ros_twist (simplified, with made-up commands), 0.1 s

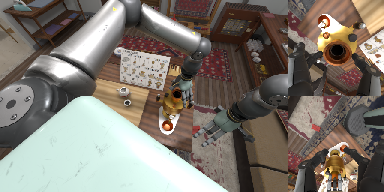R 424 -140 341, -1 0 -100, -94 35 1, 40, tips 0 -30 145, 23 103 129, 0 28 147, -23 102 129. L 535 83 301, 0 0 -100, 43 90 0, 78, tips 0 52 145, 23 -85 142, 0 -43 146, -23 -80 144. Base. Head 35 58. Camera 110 36 875, 43 31 -85, 57 -82 0

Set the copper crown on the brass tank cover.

right_twist: {linear: {x: 0.000, y: 0.000, z: 0.000}, angular: {x: 0.00, y: 0.00, z: 0.00}}
right_gripper: {position: 0.041}
right_thumb: {thumb_x: 0.000, thumb_y: 0.000, thumb_z: 0.000}
right_index: {index_x: 0.000, index_y: 0.000, index_z: 0.000}
right_middle: {middle_x: 0.000, middle_y: 0.000, middle_z: 0.000}
right_ring: {ring_x: 0.000, ring_y: 0.000, ring_z: 0.000}
left_twist: {linear: {x: -0.007, y: 0.064, z: 0.122}, angular: {x: 0.01, y: 0.02, z: -0.09}}
left_gripper: {position: 0.099}
left_thumb: {thumb_x: 0.000, thumb_y: 0.018, thumb_z: 0.000}
left_index: {index_x: 0.000, index_y: -0.022, index_z: -0.016}
left_middle: {middle_x: 0.000, middle_y: -0.022, middle_z: 0.001}
left_ring: {ring_x: 0.000, ring_y: -0.027, ring_z: -0.018}
cmd_vel: {linear: {x: 0.000, y: 0.000}, angular: {z: 0.00}}
head: {pan: 0.00, tilt: 0.00}
